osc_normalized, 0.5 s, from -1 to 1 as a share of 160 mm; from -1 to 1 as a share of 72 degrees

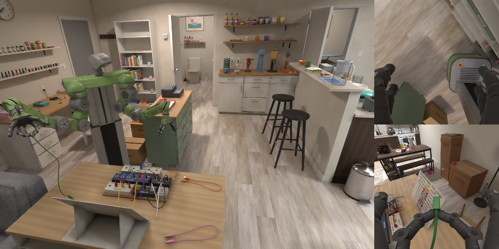R 508 -516 1309, 90 19 -39, 21 -98 0, 126, tips 18 -84 142, 18 82 143, -18 8 143, -18 -10 145. L 363 384 942, 0 0 -100, 0 -100 0, 126, tips 18 74 147, 18 -74 147, -18 -74 147, -18 74 147. Base. Camera 1777 -420 1775, -73 53 -43, 60 80 -4

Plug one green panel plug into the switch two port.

[0.002, -0.009, 0.153, 0.002, -0.006, -0.001, -0.99, 0.000, 0.000, 0.000, 0.000, 0.000, 0.000, 0.000, 0.000, 0.000, 0.000, 0.000, 0.000, 0.000, 0.000, 0.000, 0.000, 0.000, 0.000, -1.00, 0.000, 0.000, 0.000, 0.000, 0.000, 0.000, 0.000, 0.000, 0.000, 0.000, 0.000, 0.000, 0.000, 0.000, 0.000]
